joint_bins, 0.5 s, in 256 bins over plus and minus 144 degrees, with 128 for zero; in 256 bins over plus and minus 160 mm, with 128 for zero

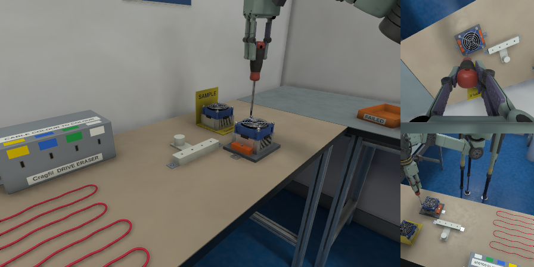R joints 56 113 -71 69 -74 115 -141, 750 -171 1076, 0 0 -100, 32 95 0, 33. Torso joints 591. Base. Camera 314 400 1128, 71 -59 -40, -64 -77 1

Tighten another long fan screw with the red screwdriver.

129 130 124 128 131 125 172 50 128 128 128 128
